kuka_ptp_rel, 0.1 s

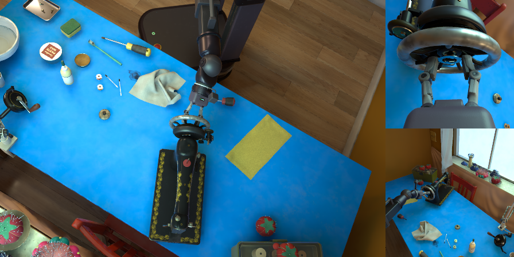R joints -76 97 100 -31 -34 7, 303 801 189, 48 74 -48, 86 -27 44, 35. Torso joints 533. Camera 564 1207 1250, -23 -33 -92, -95 26 14

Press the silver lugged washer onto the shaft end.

PTP_REL {A1 0.03, A2 1.8, A3 1.8, A4 0.08, A5 -0.02, A6 -0.08}
GRIP(29.5)
